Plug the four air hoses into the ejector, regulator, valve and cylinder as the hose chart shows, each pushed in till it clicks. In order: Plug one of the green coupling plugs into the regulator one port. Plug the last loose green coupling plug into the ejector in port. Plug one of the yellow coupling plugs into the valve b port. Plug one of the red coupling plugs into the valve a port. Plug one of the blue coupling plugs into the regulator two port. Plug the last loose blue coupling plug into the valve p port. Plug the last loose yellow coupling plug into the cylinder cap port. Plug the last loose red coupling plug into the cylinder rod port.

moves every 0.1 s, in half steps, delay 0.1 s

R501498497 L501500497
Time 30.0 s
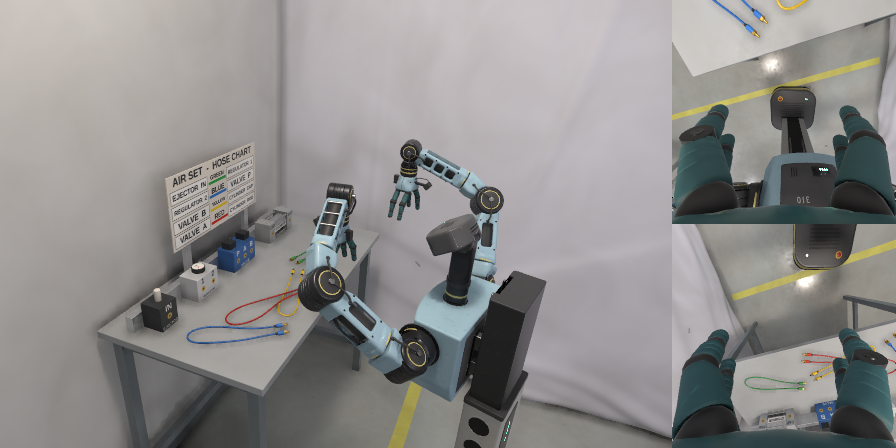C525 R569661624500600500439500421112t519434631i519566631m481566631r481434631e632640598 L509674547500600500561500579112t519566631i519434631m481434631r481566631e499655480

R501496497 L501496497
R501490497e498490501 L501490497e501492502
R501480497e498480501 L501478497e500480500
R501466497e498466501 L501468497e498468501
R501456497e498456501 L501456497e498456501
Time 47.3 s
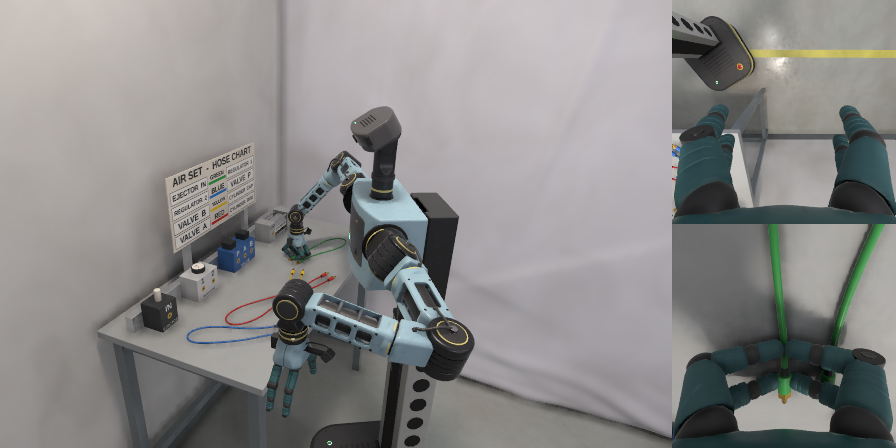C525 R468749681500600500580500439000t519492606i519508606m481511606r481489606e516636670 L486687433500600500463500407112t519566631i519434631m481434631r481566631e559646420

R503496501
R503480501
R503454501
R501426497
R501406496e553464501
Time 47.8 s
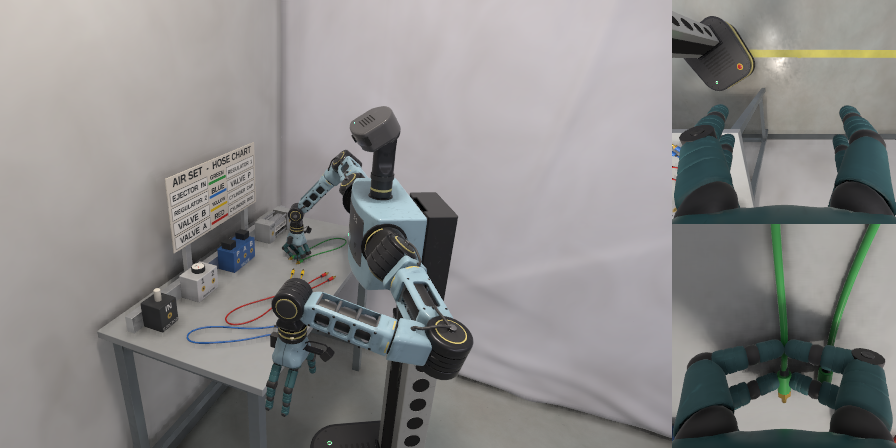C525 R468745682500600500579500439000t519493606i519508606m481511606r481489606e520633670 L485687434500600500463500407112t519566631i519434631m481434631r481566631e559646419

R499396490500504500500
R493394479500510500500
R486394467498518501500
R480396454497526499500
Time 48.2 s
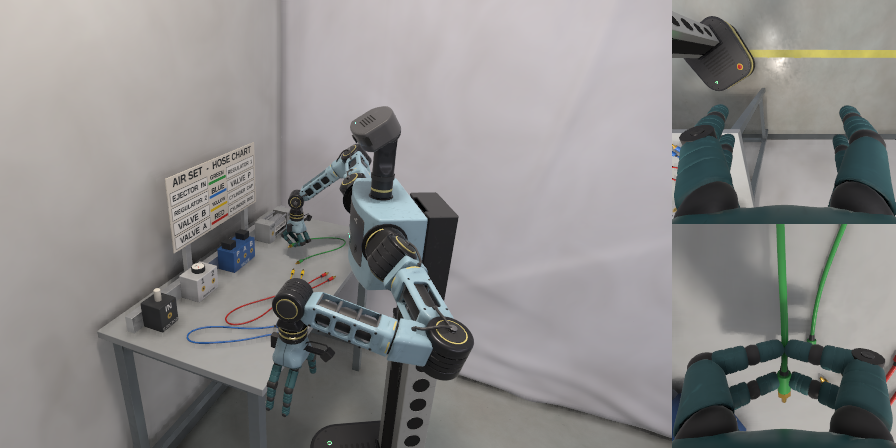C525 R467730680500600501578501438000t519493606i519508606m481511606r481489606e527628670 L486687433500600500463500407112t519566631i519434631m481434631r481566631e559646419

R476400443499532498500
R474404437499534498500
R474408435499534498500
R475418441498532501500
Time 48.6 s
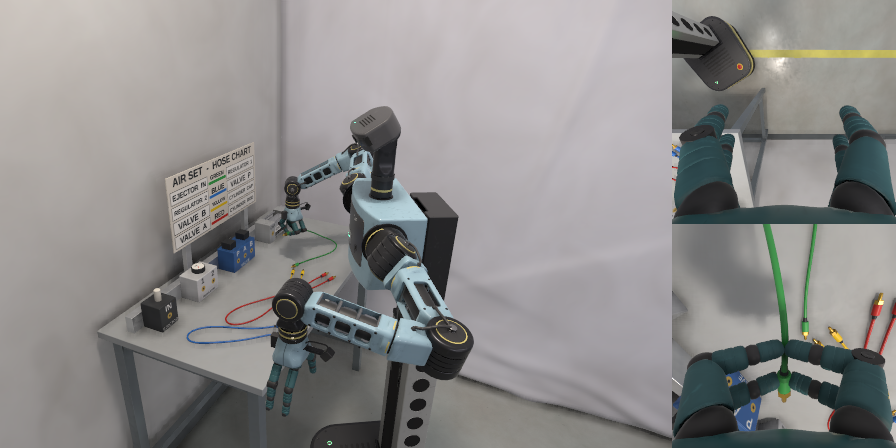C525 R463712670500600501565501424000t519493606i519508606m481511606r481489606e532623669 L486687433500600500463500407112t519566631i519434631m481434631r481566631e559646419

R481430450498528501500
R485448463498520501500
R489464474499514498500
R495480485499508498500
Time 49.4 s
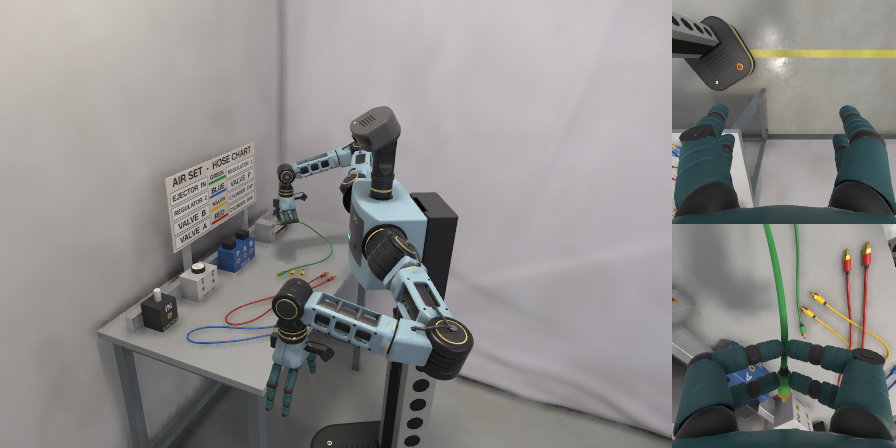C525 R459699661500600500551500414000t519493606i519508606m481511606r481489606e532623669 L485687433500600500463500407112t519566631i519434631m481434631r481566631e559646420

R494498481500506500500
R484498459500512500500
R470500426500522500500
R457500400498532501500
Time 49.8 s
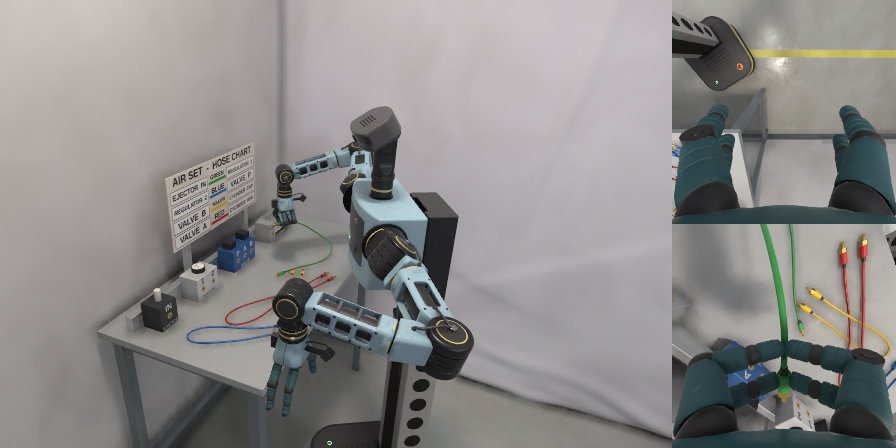C525 R457699657500600500547500412000t519493606i519508606m481511606r481489606e530623669 L486687433500600500463500407112t519566631i519434631m481434631r481566631e559646420

R450500384498538501500
R446498375499540503500
R446498373501540502500
R448500372501542502500
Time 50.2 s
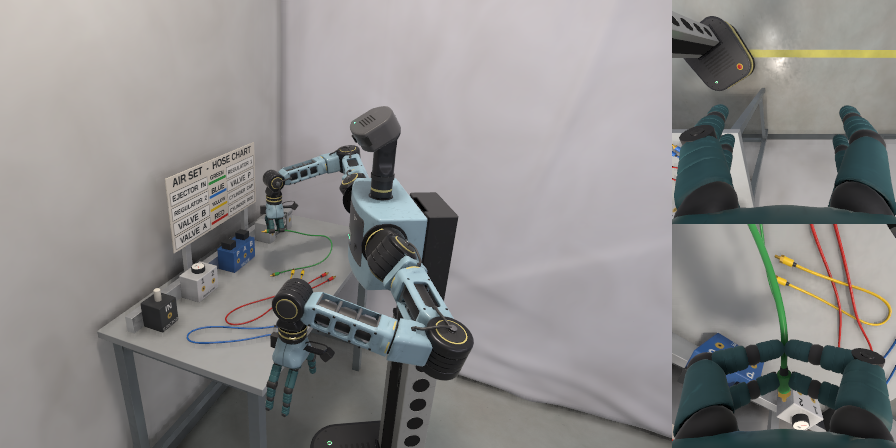C525 R447699635500600500525500403000t519493606i519508606m481511606r481489606e514632670 L485687433500600500463500407112t519566631i519434631m481434631r481566631e559646420

R448506374498540501500
R449512376498540501500e392560463
R450526380498538501500e395560452
R452538383499536503500e400556443
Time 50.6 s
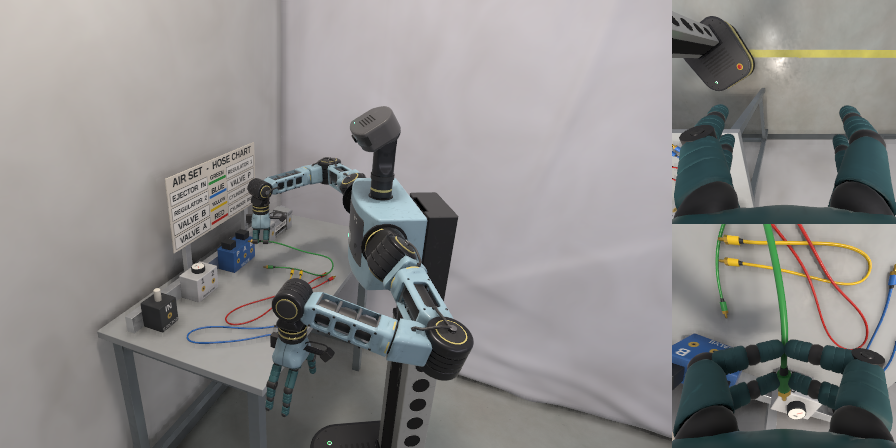C525 R438701614500600500501500400000t519493606i519508606m481511606r481489606e496643664 L485687433500600500463500407112t519566631i519434631m481434631r481566631e559646420

R456554390499532503500e411558438
R459566400499530503500m500482484e423554436
R463576409501528502500t500512490
R463582417499526503500t500511492i500483486m500485488r500516488
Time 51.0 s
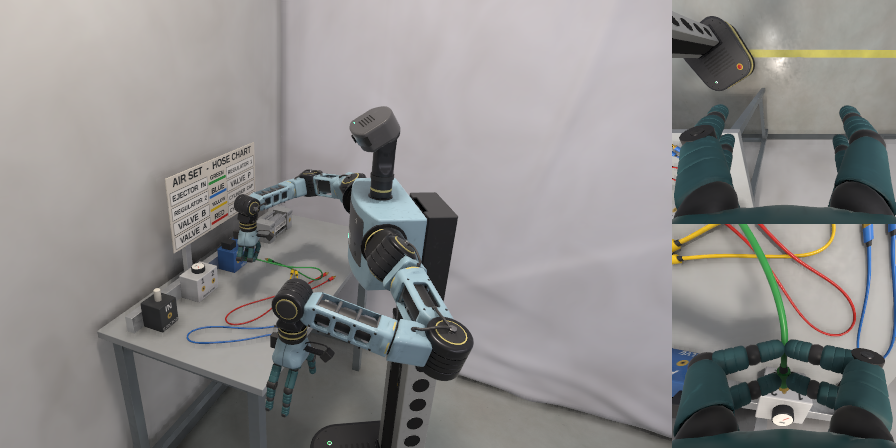C525 R431711596500600500483500401000t519493606i519508606m481505602r481495602e482653653 L485687433500600500463500407112t519566631i519434631m481434631r481566631e560646420

R460586431499522503500t500512492i500482485m500490494r500510494
R457588447499520503500t500512491i500482484m500490493r500511493
R452584470499516503500t500513489i500481482m500488491r500512491
R448580490499514503500t500514488i500480480m500487489r500513489
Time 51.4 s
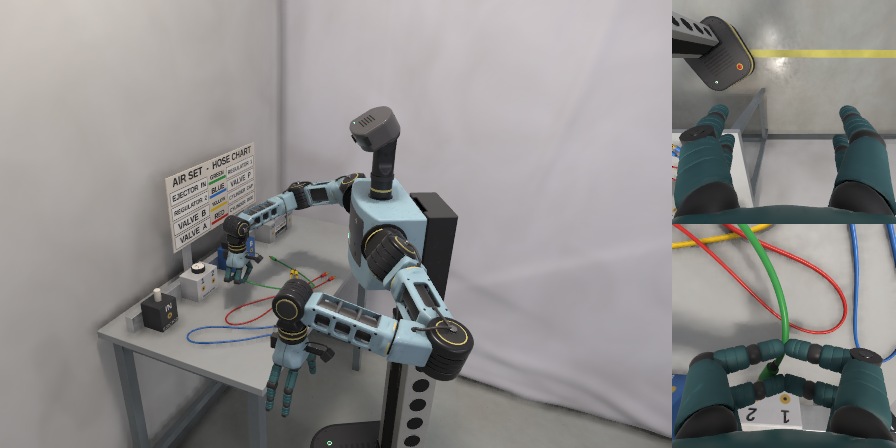C525 R423726586500600500471500404000t519493608i519507608m481505604r481495604e474661642 L485687433500600500463500407112t519566631i519434631m481434631r481566631e560647420

R446572510499510503500
R446564521499508503500
R448548526i500480480
R450534528501502504500
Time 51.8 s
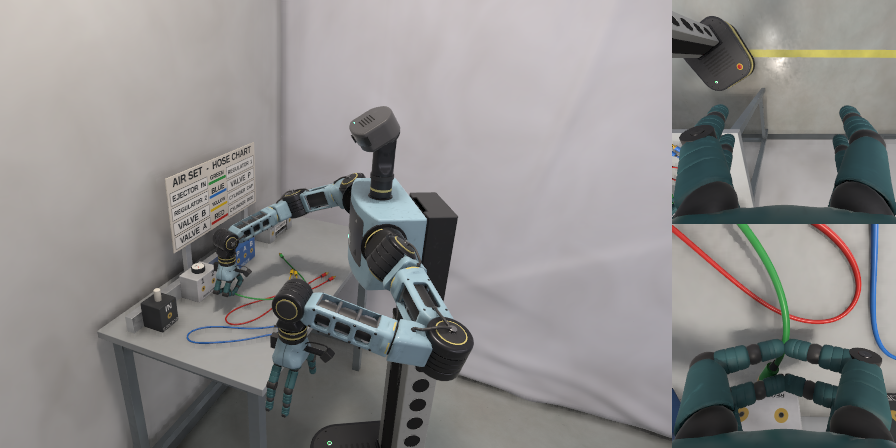C525 R414737587501600500466500406000t519493608i519507608m481505604r481495604e471665635 L485687433500600500463500407112t519566631i519434631m481434631r481566631e560647420

R457520523
R465510521
R479504513m500486488
Rt500513489i500481482m500488490r500512490
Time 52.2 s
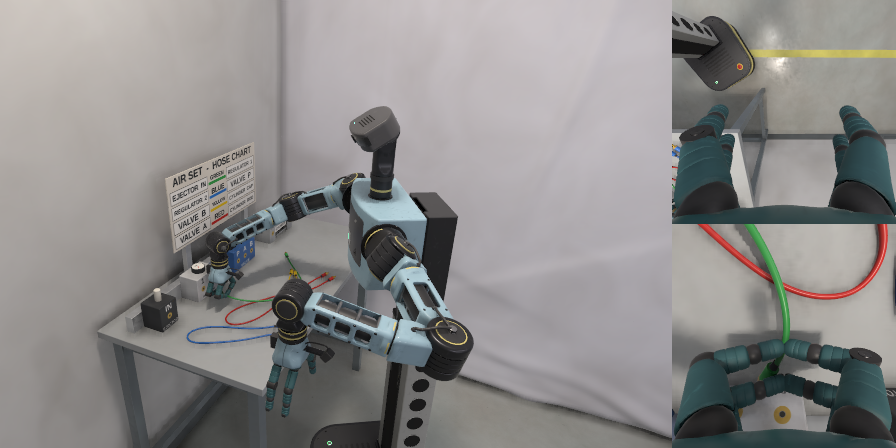C525 R408739590500600500466500406000t519493608i519507608m481505604r481495604e470665631 L485687433500600500463500407112t519566631i519434631m481434631r481566631e560647420

Rt500511492i500484487m500491494r500509494
Rt500509495i500487491m500494497r500505497
R501500504t500508495i500489492m500496498r500503498
Rr500504498
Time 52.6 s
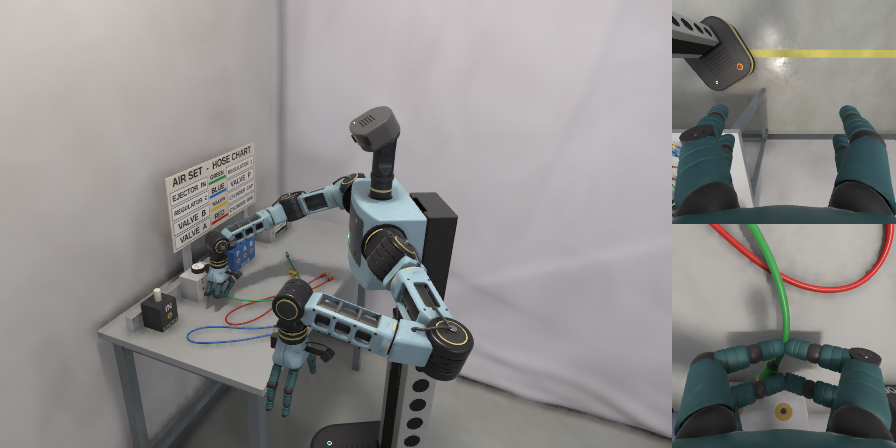C525 R407739591499600500466500406000t519493609i519508609m481506605r481495605e470665631 L486687433500600500463500407112t519566631i519434631m481434631r481566631e560647420

Ri500488491m500495496r500505497
R504498501
R521496493
R544496485
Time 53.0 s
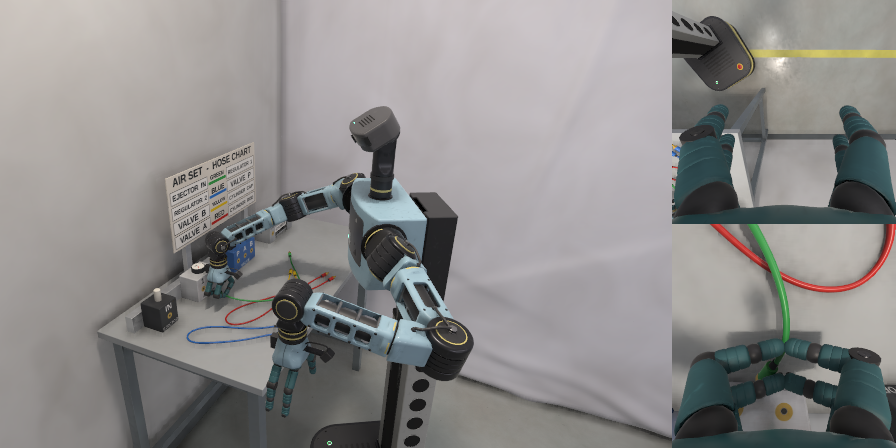C525 R407739591499600500466500406000t519493609i519508609m481506605r481495605e470665631 L485687433500600500463500407112t519566631i519434631m481434631r481566631e560647420

R569494474
R586494468499502498500t500509494i500487490m500493496r500506496
R583510470t500511492i500485488m500491494r500508494
R567526475t500512491i500483485m500489492r500510492
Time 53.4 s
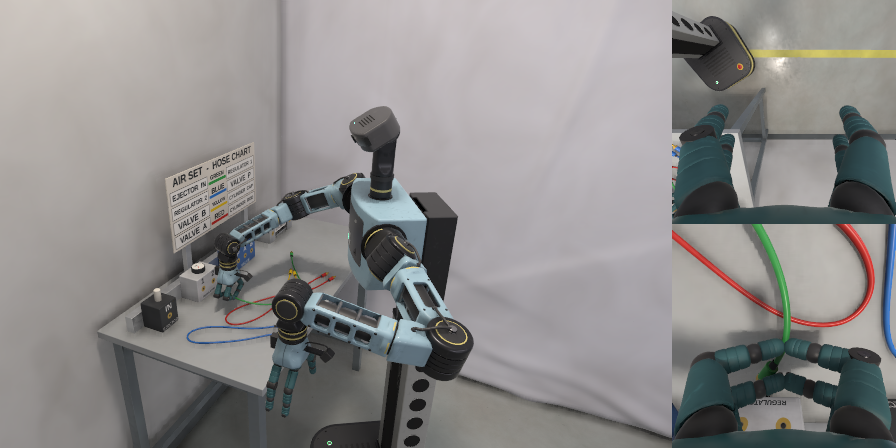C525 R419739586499600501465500406000t519493609i519508609m481506606r481495605e474666637 L486687433500600500463500407112t519566631i519434631m481434631r481566631e560647420

R543538483t500513489i500481482m500488489r500512490
R521536493i500481483m500488490
R508526499t500511492i500485488m500492494r500508494
Rt500509494i500488491m500495496r500505497
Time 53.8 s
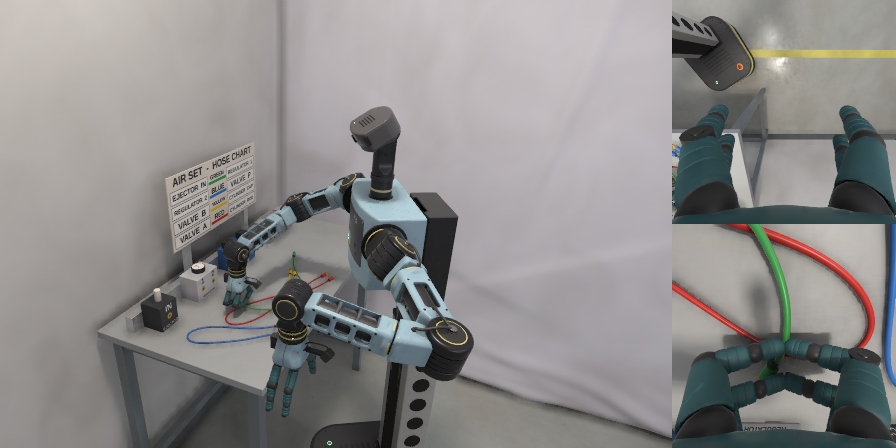C525 R425744583500600501465500406000t519493609i519507609m481505606r481495605e475668637 L485687433500600500463500407112t519566631i519434631m481434631r481566631e560646420

hold
Ri500487490m500494496
hold
hold
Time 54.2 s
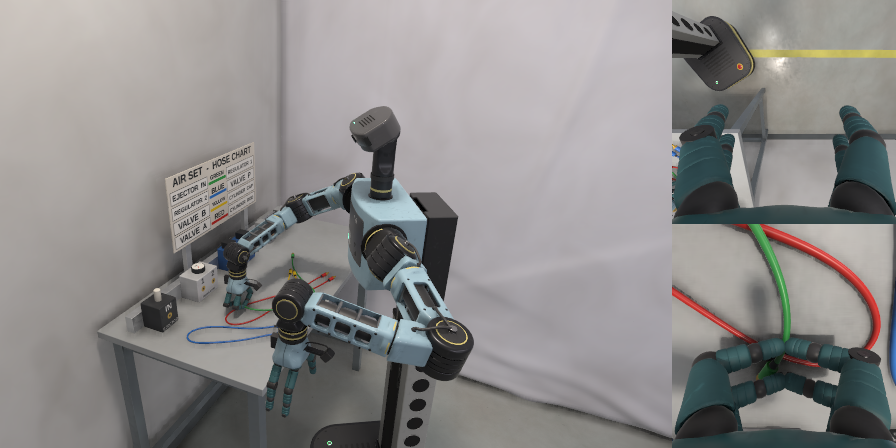C525 R425745584500600500465500406000t519493610i519508610m481506606r481495606e475669637 L486687433500600500463500407112t519566631i519434631m481434631r481566631e560647420

R500498500t500508493
R500496500t500502496i500494494m500499498r500500499
R503494501t500492499i500505498m500509502r500490502
R503492501t500487500i500513499m500514503r500485503
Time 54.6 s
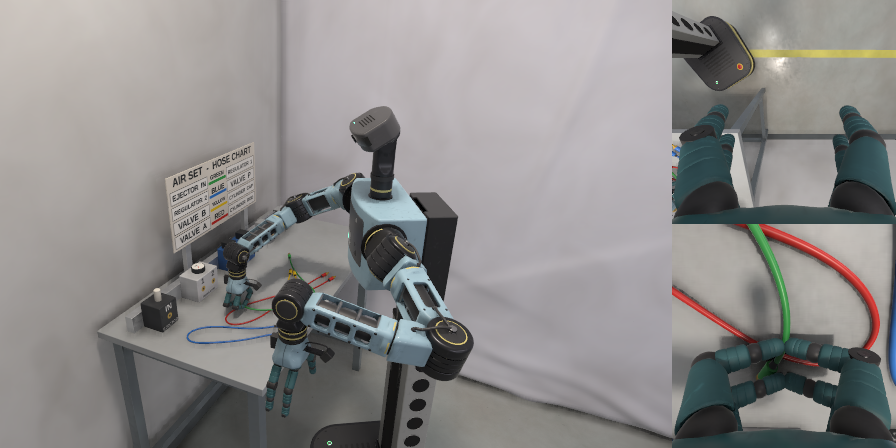C525 R425745583500600500465500406000t519493609i519508609m481507606r481494606e475669637 L485687433500600500463500407112t519566631i519434631m481434631r481566631e560646420

R503480501t500486500i500515500m500514503r500486503
R503466501t500491500i500511501r500490502
R504450501t500497500i500505500
R508440499497500499500i500501500
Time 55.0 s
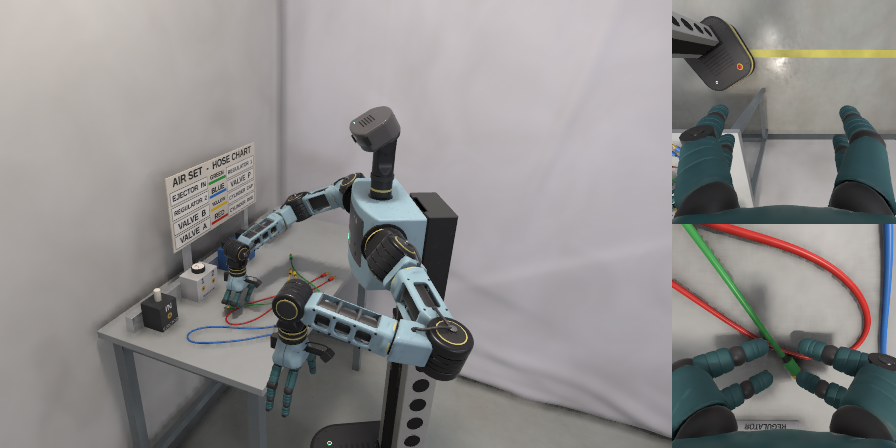C525 R425740583499600500465500406027t519478609i519521609m481521609r481480609e475667638 L485687433500600500463500407112t519566631i519434631m481434631r481566631e560646420

R518436496r500499500
R525440493e500476519 L503498501
R525450493
R521464495
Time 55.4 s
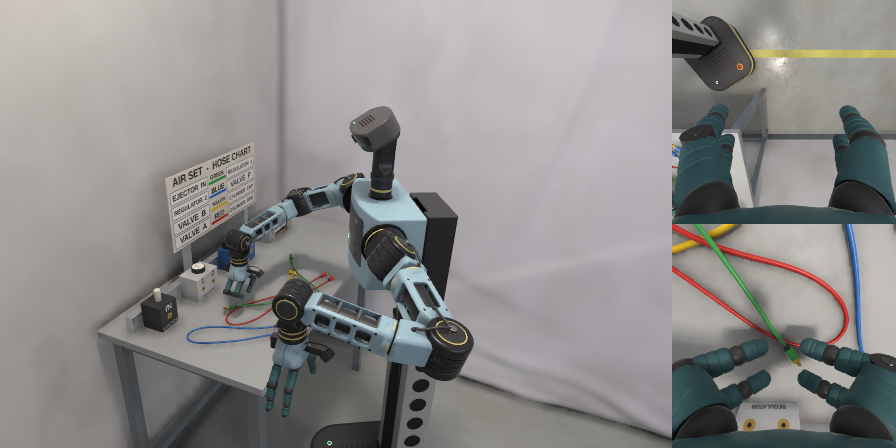C525 R427731582500600499465499406026t519479609i519521609m481521609r481479609e476664641 L486687433500600500463500407112t519566631i519434631m481434631r481566631e560647420

R512480498
hold
hold
hold
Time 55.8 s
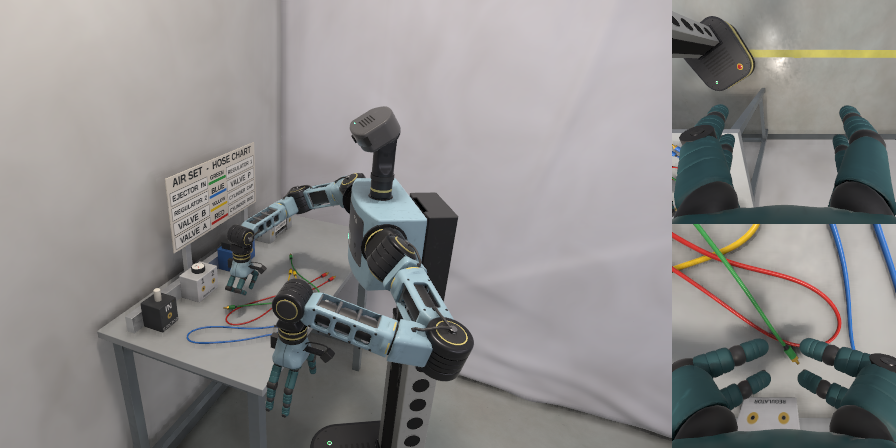C525 R429728582500600499465499406026t519479609i519521609m481521609r481479609e476662642 L486687433500600500463500407112t519566631i519434631m481434631r481566631e560647420

hold
hold
hold
R503500503
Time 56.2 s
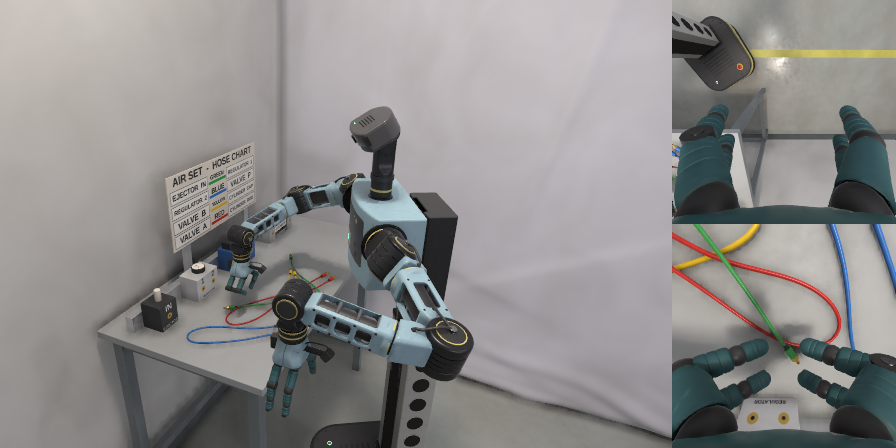C525 R429728582500600499465499406026t519479609i519521609m481521609r481479609e476662642 L486687433500600500463500407112t519566631i519434631m481434631r481566631e560647420

hold
hold
hold
hold
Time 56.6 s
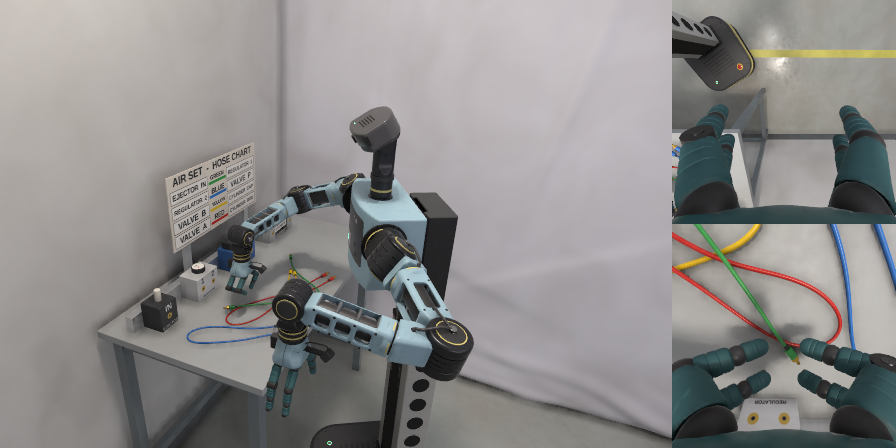C525 R429728582500600499465499406026t519479609i519521609m481521609r481479609e476662643 L486687433500600500463500407112t519566631i519434631m481434631r481566631e560647420

hold
hold
R503484501
R503466501
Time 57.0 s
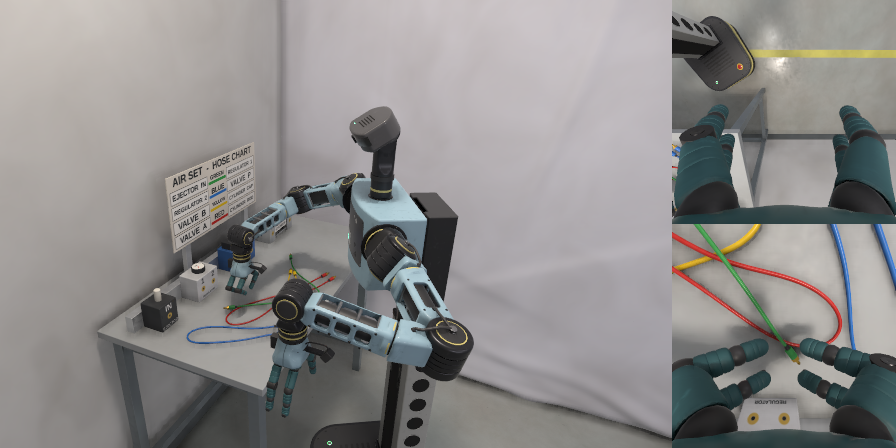C525 R429728582500600499465499406026t519479609i519521609m481521609r481479609e476662643 L486687433500600500463500407112t519566631i519434631m481434631r481566631e560647420

R501442502
R501426502
R501422502502500499500
R503430501
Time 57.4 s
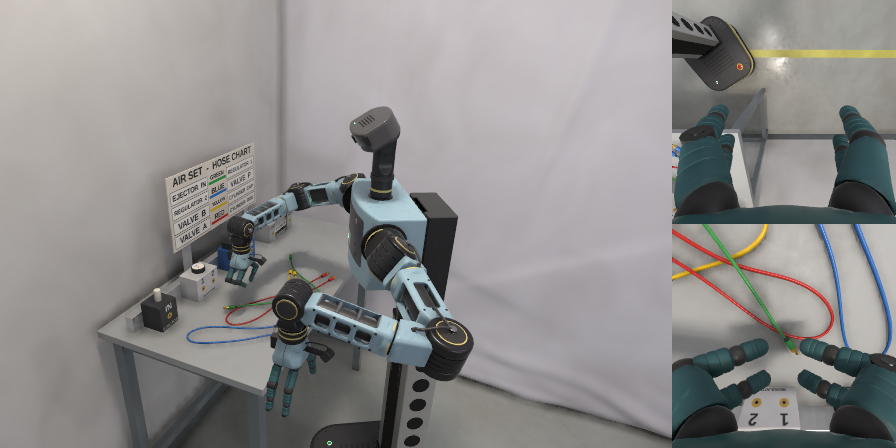C525 R429717582500600499465499406026t519479609i519521609m481521609r481479609e475659644 L486687433500600500463500407112t519566631i519434631m481434631r481566631e560647420

R502446499
R503462501
R501478502
hold
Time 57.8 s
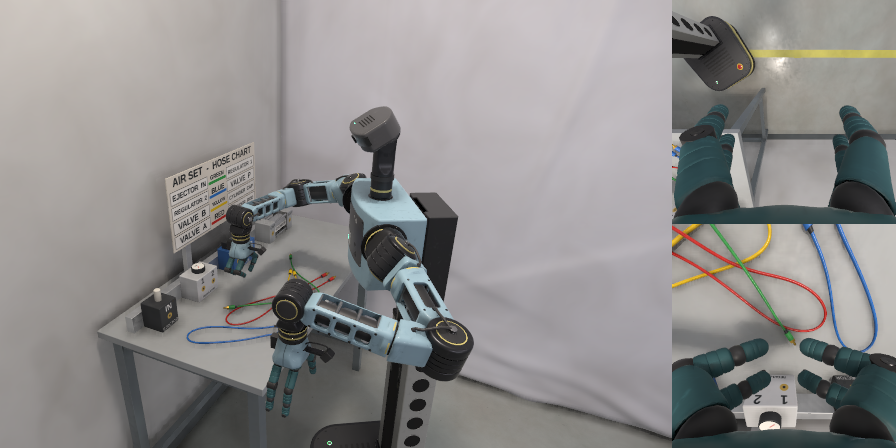C525 R429709582500600500465500406026t519479609i519521609m481521609r481479609e474656644 L486687433500600500463500407112t519566631i519434631m481434631r481566631e560647420

hold
R503498501
hold
hold
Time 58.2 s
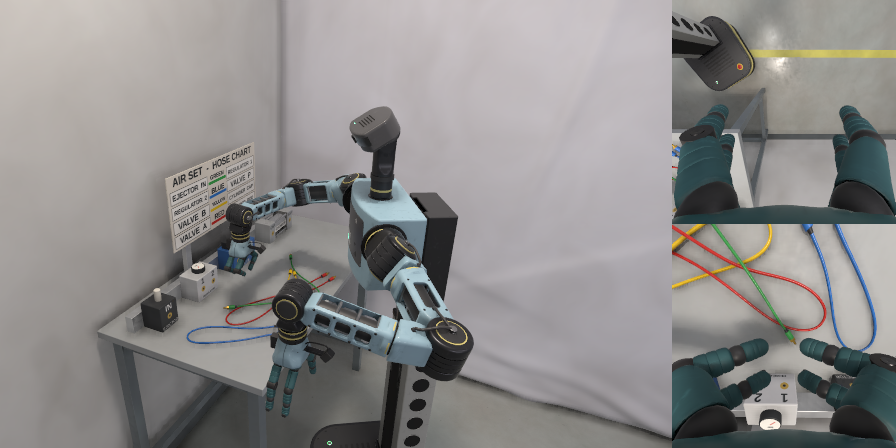C525 R429709582500600500465500406026t519479609i519521609m481521609r481479609e474656644 L486687433500600500463500407112t519566631i519434631m481434631r481566631e560647420

B500502500
B502510501
B504523501
B506534501
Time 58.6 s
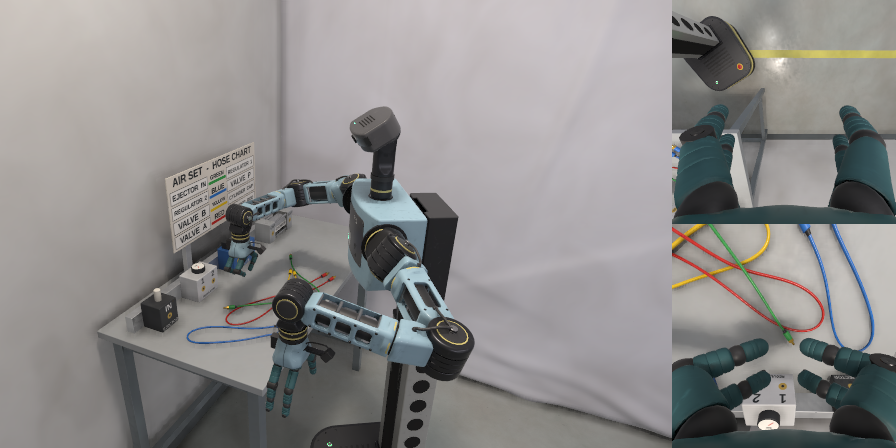C525 R429709579500600499466499406026t519479609i519521609m481521609r481479609e474656639 L486686430500600499463499407112t519566631i519434631m481434631r481566631e560647415

B507536502
B506529502
B503514501
hold
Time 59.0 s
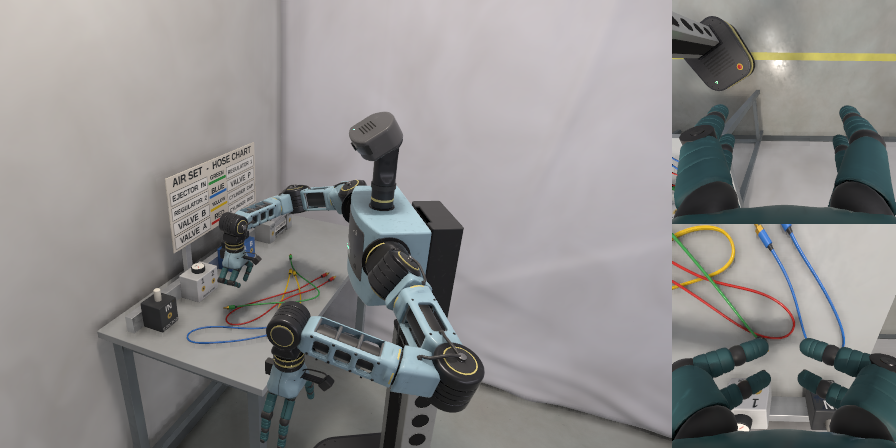C525 R428709562500600501466501406026t519479609i519521609m481521609r481479609e473656627 L485688413500600501463501407112t519566631i519434631m481434631r481566631e560647403

hold
hold
hold
hold
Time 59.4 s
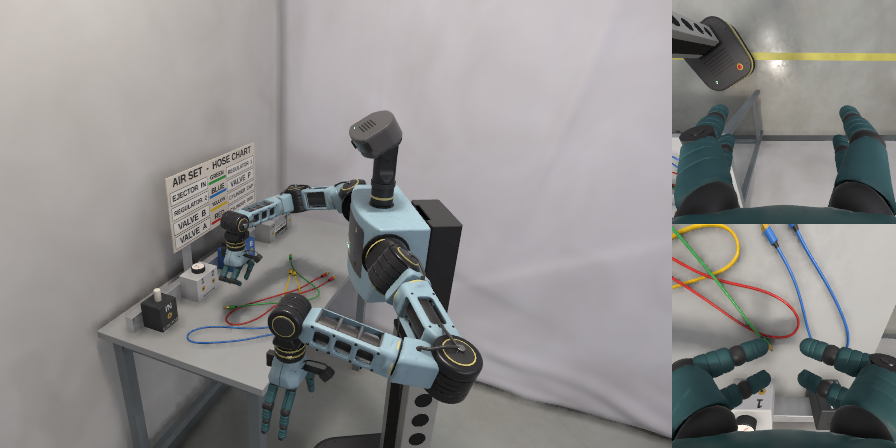C525 R429709567500600499466500406026t519479609i519521609m481521609r481479609e473656628 L485686418500600499463499407112t519566631i519434631m481434631r481566631e559647403

hold
hold
hold
hold
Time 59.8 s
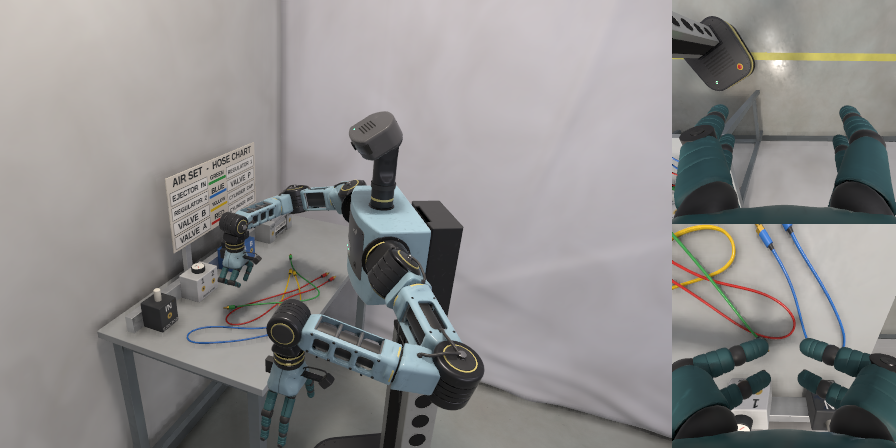C525 R428709565500600500466500406026t519479609i519521609m481521609r481479609e473656627 L486687416500600500463500407112t519566631i519434631m481434631r481566631e560647403

hold
hold
hold
hold
